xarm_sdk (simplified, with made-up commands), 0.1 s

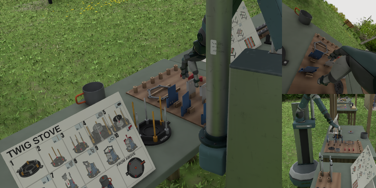R 342 451 137, -1 -2 -100, 55 83 -2, 76, tips 15 3 125, 21 92 126, 4 95 125. Base. Camera -689 -88 737, 69 53 -49, 56 -82 -10
arm.set_servo_cartesian([341.7, 451.3, 136.8, -178.6, 0.0, 146.3])
arm.set_gripper_position(669)
arm.move_thumb(15.5, 2.8, 124.7)
arm.move_index(21.1, 91.8, 126.1)
arm.move_middle(3.9, 94.9, 125.2)
base.move(0.0, 0.0, 0.0)

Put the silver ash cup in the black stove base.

arm.set_servo_cartesian([385.7, 450.7, 129.4, -178.0, 0.2, 142.6])
arm.set_gripper_position(657)
arm.move_thumb(15.4, 4.3, 124.7)
arm.move_index(21.1, 93.3, 125.7)
arm.move_middle(4.4, 92.3, 125.2)
base.move(-0.2, 0.0, 0.0)
